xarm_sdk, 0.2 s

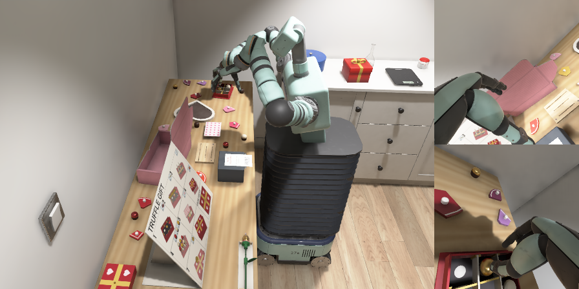R 461 -432 865, 0 0 -100, 61 -79 0, 16, tips 12 19 105, 13 59 105, 6 36 58. L 399 202 1173, 0 0 -100, -100 0 0, 81, tips 13 10 103, 18 -89 104, 3 -90 105. Base. Camera 379 1472 1874, 4 -79 -61, -100 -5 0
right.set_servo_cartesian([460.9, -431.8, 865.5, -179.7, 0.1, 37.9])
right.set_gripper_position(172)
right.move_thumb(12.3, 18.8, 104.9)
right.move_index(12.8, 58.9, 105.3)
right.move_middle(5.5, 36.4, 57.9)
left.set_servo_cartesian([398.7, 201.9, 1173.0, 179.8, -0.1, -90.1])
left.set_gripper_position(850)
left.move_thumb(12.7, 10.3, 103.3)
left.move_index(17.8, -89.0, 104.3)
left.move_middle(3.4, -89.5, 105.2)
base.move(0.0, 0.0, 0.0)

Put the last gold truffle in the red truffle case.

right.set_servo_cartesian([497.8, -436.9, 881.9, -180.1, 0.5, 45.4])
right.set_gripper_position(168)
right.move_thumb(12.3, 19.8, 104.9)
right.move_index(12.7, 58.6, 105.2)
right.move_middle(5.5, 37.1, 61.1)
left.set_servo_cartesian([399.0, 201.8, 1172.9, 179.8, -0.1, -90.1])
base.move(0.0, 0.2, 0.0)
